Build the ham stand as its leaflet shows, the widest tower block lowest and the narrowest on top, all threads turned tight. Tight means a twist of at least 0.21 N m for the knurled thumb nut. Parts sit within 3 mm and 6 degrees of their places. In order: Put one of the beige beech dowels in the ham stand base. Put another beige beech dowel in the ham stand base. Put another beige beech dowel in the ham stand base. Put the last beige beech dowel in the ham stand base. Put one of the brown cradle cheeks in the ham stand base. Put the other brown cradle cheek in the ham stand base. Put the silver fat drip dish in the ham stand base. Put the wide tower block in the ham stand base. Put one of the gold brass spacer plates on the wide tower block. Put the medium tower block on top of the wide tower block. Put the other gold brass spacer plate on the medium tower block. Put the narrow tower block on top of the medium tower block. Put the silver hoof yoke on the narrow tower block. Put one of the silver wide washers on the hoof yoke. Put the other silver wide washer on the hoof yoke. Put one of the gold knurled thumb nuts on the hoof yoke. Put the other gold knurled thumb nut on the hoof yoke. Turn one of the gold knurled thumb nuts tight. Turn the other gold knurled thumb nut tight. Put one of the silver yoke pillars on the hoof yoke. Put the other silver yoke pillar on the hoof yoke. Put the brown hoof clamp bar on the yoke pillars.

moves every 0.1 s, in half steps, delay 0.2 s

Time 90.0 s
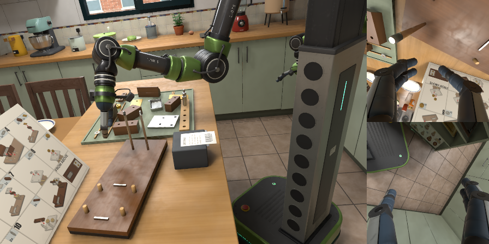C529 R623634563475591534447458573126t500425646i512574647m488574647e675542493 L426595428474596510515515402042t500530645i512471647m488471647e515565468

L458498677495526488500
L465500681497524489500
L474500681497522489500
L480500682496520491500
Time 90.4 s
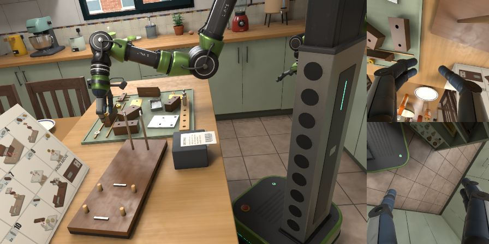C529 R623634563475591534447458573126t500425646i512574647m488574647e675542493 L418595458485598510499510401042t500530645i512471647m488471647e510564475

L488502681496518491500
L491502683495518493500
L500504683495516493500
L507504683495514493500
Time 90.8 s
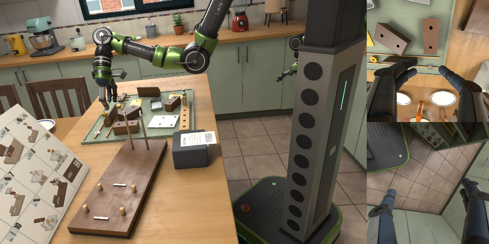C529 R623634563475591534447458573126t500425646i512574647m488574647e675542493 L415595486491599509489508401042t500530645i512471647m488471647e505561485

L514504682497512494500
L520504680496512495500
L529506681496512495500
L537508678496510495500
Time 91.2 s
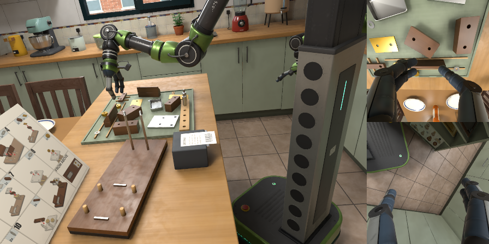C529 R623634563475591534447458573126t500425646i512574647m488574647e675542493 L416597513496600506482505402042t500530645i512471647m488471647e501558496

L542510676497508496500
L550514674496508498500
L558518671496508498500
L565520668496506498500
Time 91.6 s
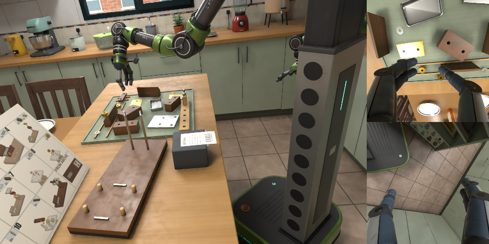C529 R623634563475591534447458573126t500425646i512574647m488574647e675542493 L421598540498600504477503403042t500530645i512471647m488471647e499553508

L570526655496504498500
L570534637
L559540602497502501500
L546540567
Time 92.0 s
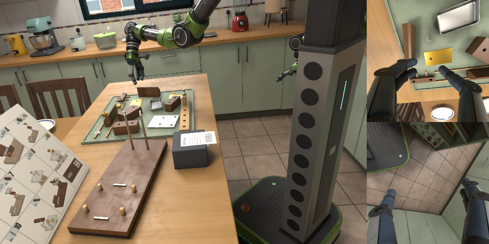C529 R623634563475591534447458573126t500425646i512574647m488574647e675542493 L431602565499600501474501403042t500530645i512471647m488471647e499546522

L530530534
hold
hold
hold
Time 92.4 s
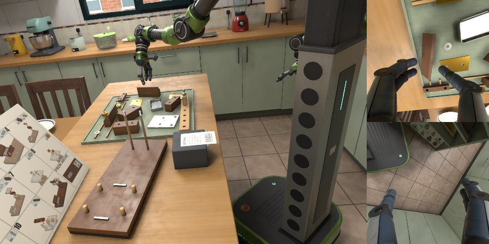C529 R623634563475591534447458573126t500425646i512574647m488574647e675542493 L438608576498600500474499404042t500530645i512471647m488471647e501542530

hold
L503500499
L503502499
L504516497501498498500
L505532496
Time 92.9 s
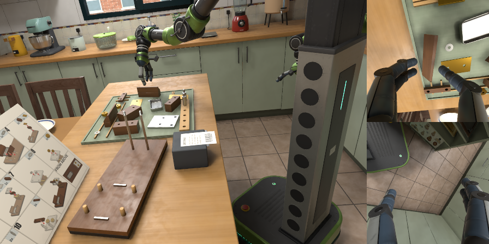C529 R623634563475591534447458573126t500425646i512574647m488574647e675542493 L438608577499600500473500404042t500530645i512471647m488471647e501542530

L505550496
L504560497500498500500
L504560497
L503554499
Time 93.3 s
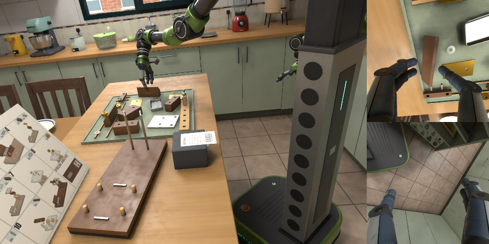C529 R623634563475591534447458573126t500425646i512574647m488574647e675542493 L439612576499600500474500403042t500530645i512471647m488471647e501541531

L503538499
L501522498
L501508498
hold
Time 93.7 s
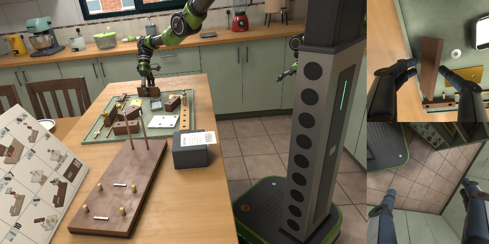C529 R623634563475591534447458573126t500425646i512574647m488574647e675542493 L439622576499600500475500403042t500530645i512471647m488471647e499537533

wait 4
L502498496
hold
hold
hold
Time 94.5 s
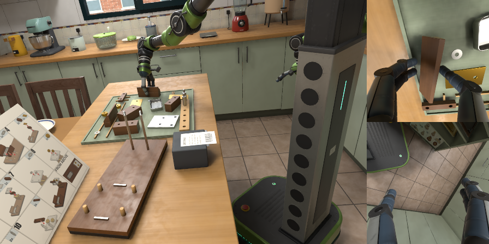C529 R623634563475591534447458573126t500425646i512574647m488574647e675542493 L439622576499600500475500403042t500530645i512471647m488471647e498537533

hold
Lt500496500i500505500m500506500
hold
Lt500496500i500505500
Lt500496500i500505500m500506500
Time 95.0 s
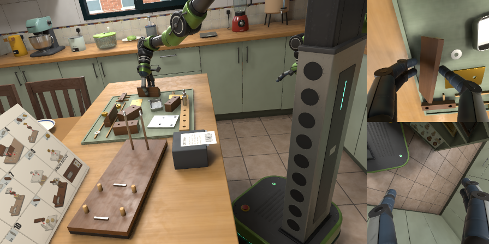C529 R623634563475591534447458573126t500425646i512574647m488574647e675542493 L439622576499600500475500403042t500530645i512471647m488471647e498537533

Lt500496500i500505500m500506500
Lt500496501i500505500m500506500
Lt500496501i500506500m500499500
Lt500497499i500503499m500504499
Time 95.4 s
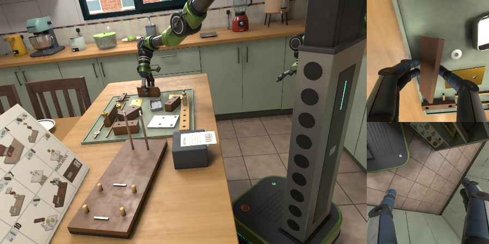C529 R623634563475591534447458573126t500425646i512574647m488574647e675542493 L439622576499600500475500403029t500524645i512478647m488478647e498537533

Lt500487495i500510496m500512496
Lt500479490i500517493m500519493
Lt500476489i500519493m500520492
Li500519493m500521492
hold
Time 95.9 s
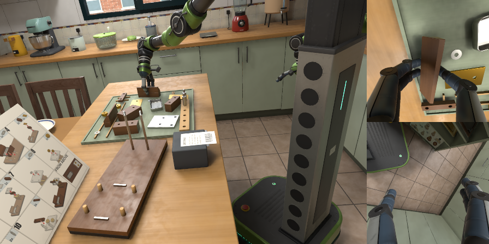C529 R623634563475591534447458573126t500425646i512574647m488574647e675542493 L439622576499600500475500403025t500522645i512480647m488480647e498537533

Lt500478491
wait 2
L497478501
L490458502504500502500
L470434500510494507500
L450422492518482514500
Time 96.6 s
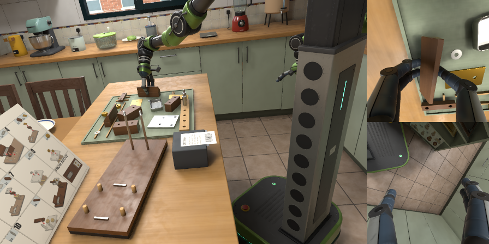C529 R623634563475591534447458573126t500425646i512574647m488574647e675542493 L439622576499600500475500403024t500521644i512480646m488480647e499537533

L429420471530464520500
L415430446538448522500
L410440423543436525500
L410450405546428524500
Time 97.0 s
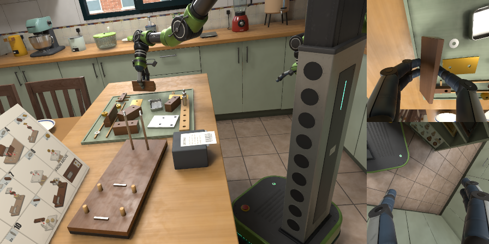C529 R623634563475591534447458573126t500425646i512574647m488574647e675542493 L432612576494600507482506402024t500521644i512480646m488480647e499541528

L416458394544424523500
L422462386542422523500
L429464378539420521500
L436466373537420520500
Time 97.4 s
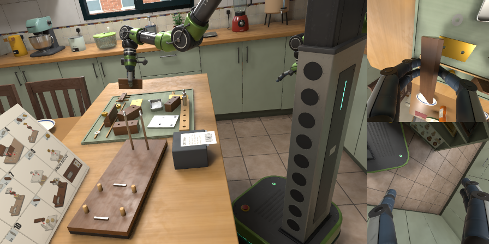C529 R623634563475591534447458573126t500425646i512574647m488574647e675542493 L418604564476594525514529405024t500521644i512480646m488480647e498549516

L442466370536420517500
L449468366536422517500
L455468363535422516500
L461470359533422515500
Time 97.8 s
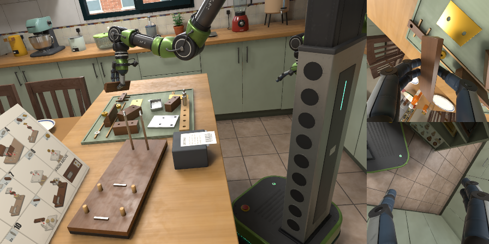C529 R623634563475591534447458573126t500425646i512574647m488574647e675542493 L406599546455585528546549426024t500521644i512480646m488480647e499555504

L469470359532422512500
L474474357530422511500
L481476356529422509500
L487478357529422509500
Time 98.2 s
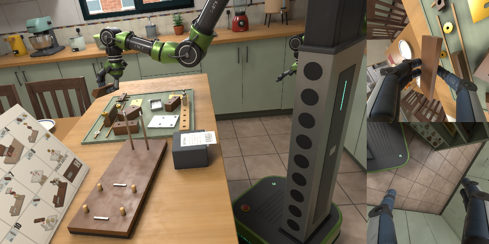C529 R623634563475591534447458573126t500425646i512574647m488574647e675542493 L398594525438576521566564460024t500521644i512480646m488480647e502558494

L494478358529424509500
L498482359530424507500
L503482359528424506500
L509486360529424504500
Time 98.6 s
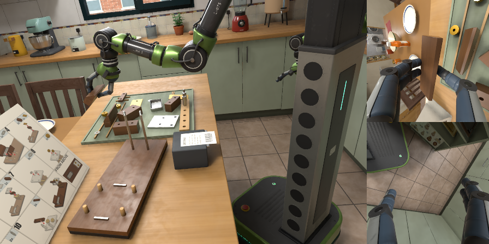C529 R623634563475591534447458573126t500425646i512574647m488574647e675542493 L395591503430571505571570499024t500521644i512480646m488480647e504561487

L515488361528424503500
L519490363529424502500
L522492365529422502500
L526496366530422503500
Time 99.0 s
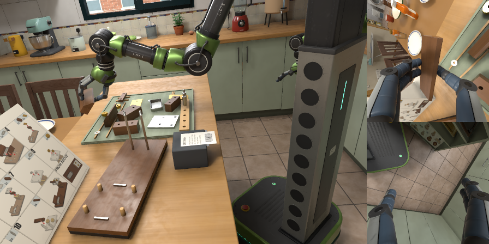C529 R623634563475591534447458573126t500425646i512574647m488574647e675542493 L395589484429570490564570533024t500521644i512480646m488480647e506562480

L531498369531422501500
L534500371531422501500
L538500373532422499500
L539502376532422499500
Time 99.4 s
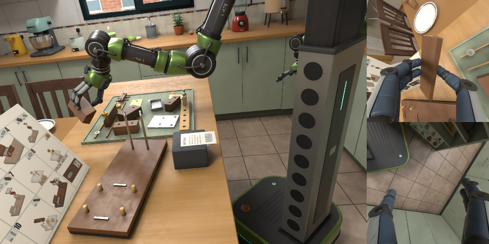C529 R623634563475591534447458573126t500425646i512574647m488574647e675542493 L397588463436572473543562565024t500521644i512480646m488480647e508563474

L541504379533422497500
L543506380535420498500
L544508383535420498500
L543510385538420497500i500520492
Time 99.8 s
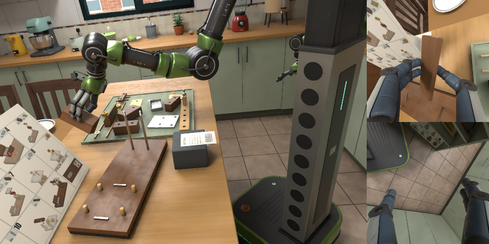C529 R623634563475591534447458573126t500425646i512574647m488574647e675542493 L403589443451578463512549587024t500521644i512480646m488480647e508562468

L544510387538420497500
L544510387538418497500
L543512389538418497500
L540512390539418498500
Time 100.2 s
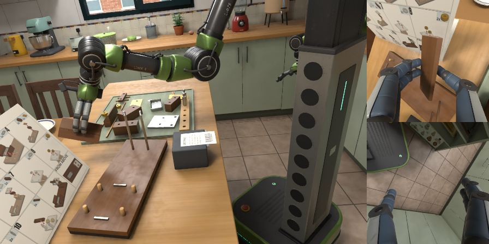C529 R623634563475591534447458573126t500425646i512574647m488574647e675542493 L410591423471588462470529591024t500521644i512480646m488480647e507561461

L538514389540418497500
L537516388540416497500
L536520385540416497500
L533526386539416498500
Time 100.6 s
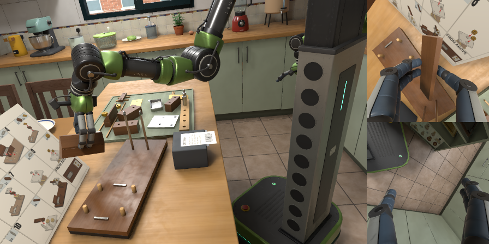C529 R623634563475591534447458573126t500425646i512574647m488574647e674542493 L415593408485594470438515577024t500521644i512480646m488480647e506558453

L530538392535422498500
L527550403530432498500
L521556430522450498500
L516556457512468499500
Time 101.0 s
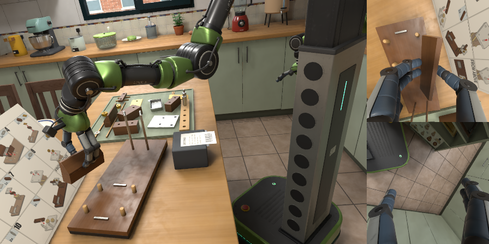C529 R623634562475591534447458573126t500425646i512574647m488574647e674542493 L421598389498599490408502540024t500521644i512480646m488480647e504553442

L510540481
hold
hold
hold
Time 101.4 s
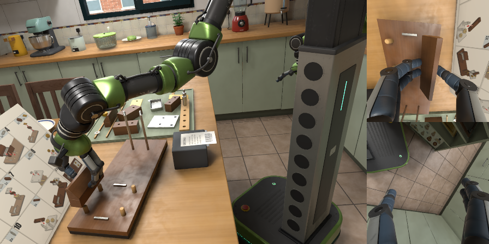C529 R623634562475591534447458573126t500425646i512574647m488574647e674542493 L423607380500600500402500519024t500521644i512480646m488480647e503549436

L504500502500500500500
L502498501
hold
hold
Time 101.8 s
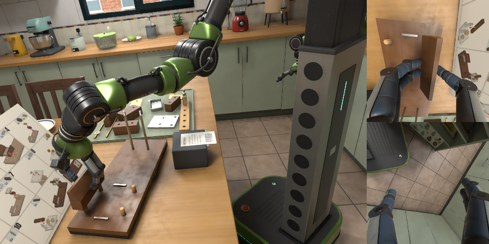C529 R623634562475591534447458573126t500425646i512574647m488574647e674542493 L424608379500600499402500518024t500521644i512480646m488480647e503549436

L500496504500500496500
L500498509500502491500
L499502511499502488500
L497508510499502488500
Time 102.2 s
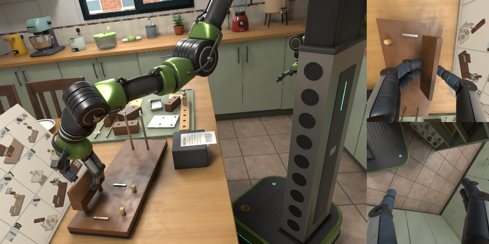C529 R623634562475591534447458573126t500425646i512574647m488574647e674542493 L424608379501600500402501518024t500521644i512480646m488480647e503549436

L499512506
L500516504
L501520503
L501526503
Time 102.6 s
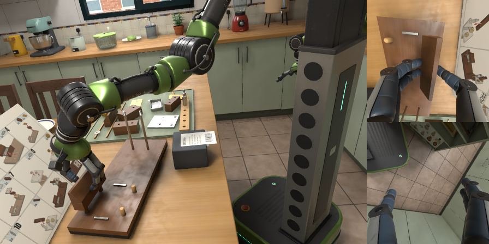C529 R623634562475591534447458573126t500425646i512574647m488574647e674542493 L423609380507600500402507519024t500521644i512480646m488480647e501547436

L501528503
L501528503
L502520501t500479492m500522491
hold
